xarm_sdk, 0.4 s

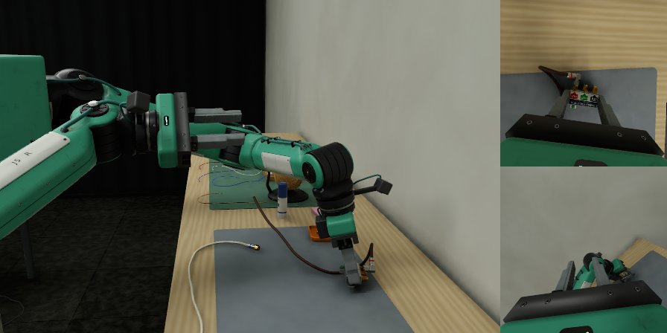R 523 271 318, 64 77 0, 55 -45 -70, 34. L 645 465 35, 23 13 -96, 53 -85 1, 54. Camera 991 -254 441, -62 74 -26, 77 64 0
right.set_servo_cartesian([523.4, 271.2, 318.3, -89.8, -45.4, -39.9])
right.set_gripper_position(263)
left.set_servo_cartesian([644.6, 464.7, 34.7, 179.5, -15.3, 32.4])
left.set_gripper_position(416)

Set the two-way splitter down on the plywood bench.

right.set_servo_cartesian([523.0, 271.4, 318.5, -89.8, -45.4, -39.9])
left.set_servo_cartesian([661.7, 454.8, 26.4, 179.5, -15.5, 32.4])
left.set_gripper_position(340)
